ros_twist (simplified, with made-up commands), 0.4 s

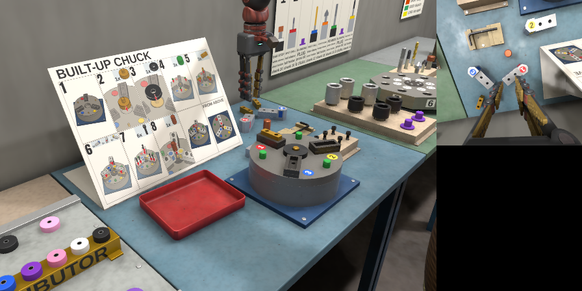R 783 113 109, -1 1 -100, -8 100 1, 30. Camera -93 780 507, 75 -47 -47, -53 -85 1

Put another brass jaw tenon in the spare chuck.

twist: {linear: {x: 0.145, y: -0.074, z: -0.090}, angular: {x: 0.00, y: 0.01, z: -0.06}}
gripper: {position: 0.030}
